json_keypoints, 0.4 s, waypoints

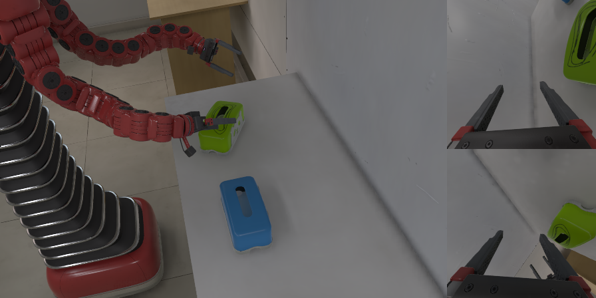R 618 -280 204, 82 38 -43, -58 59 -56, 80. L 727 44 225, 69 -67 -27, -44 -10 -89, 80. Camera 486 -1340 1033, 9 75 -66, 98 -20 -10
{"right": {"points": [519.5, -325.9, 256.1, 646.3, -309.9, 232.3, 588.8, -250.6, 175.9]}, "left": {"points": [644.1, 124.6, 257.3, 705.0, 39.0, 180.8, 749.4, 49.5, 269.8]}}

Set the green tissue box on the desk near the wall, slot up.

{"right": {"points": [515.9, -313.1, 259.7, 642.6, -295.3, 236.7, 584.6, -236.7, 180.1]}, "left": {"points": [643.7, 126.2, 256.7, 705.2, 40.9, 180.3, 749.6, 51.9, 269.2]}}
